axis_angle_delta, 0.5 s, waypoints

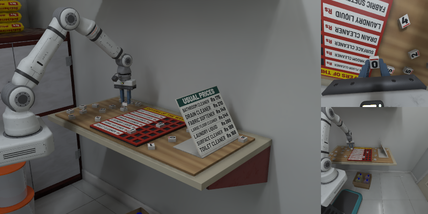R 604 94 960, 0 0 -100, -59 81 0, 27. Base. Camera -110 -1522 1501, 47 82 -31, 86 -50 -1

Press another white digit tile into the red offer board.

position: 1.9 -19.7 -0.1; rotation: -0.01 -0.01 -1.00 12.7; gripper: 1.8
base: 0.0 0.0 0.0
